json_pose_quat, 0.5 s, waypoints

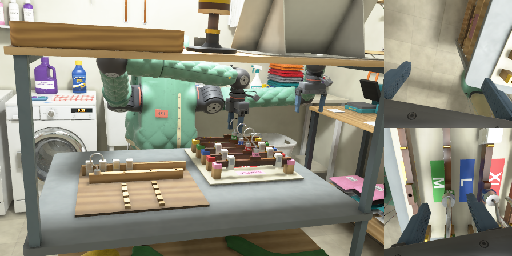R 542 204 133, 0 0 -100, 98 20 0, 57. L 516 565 208, 0 0 -100, 0 -100 0, 110. Base. Camera 1830 -345 500, -93 26 -26, 26 97 5
{"right": {"position": [0.542, 0.204, 0.133], "rotation": [0.001, -0.631, -0.776, 0.000], "gripper": 0.057}, "left": {"position": [0.516, 0.565, 0.208], "rotation": [0.000, -1.000, 0.000, 0.001], "gripper": 0.110}, "base": [0.000, 0.000, 0.000]}

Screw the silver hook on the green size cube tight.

{"right": {"position": [0.543, 0.204, 0.132], "rotation": [-0.001, -0.140, -0.990, 0.000]}, "left": {"rotation": [0.001, -1.000, 0.000, 0.001]}}
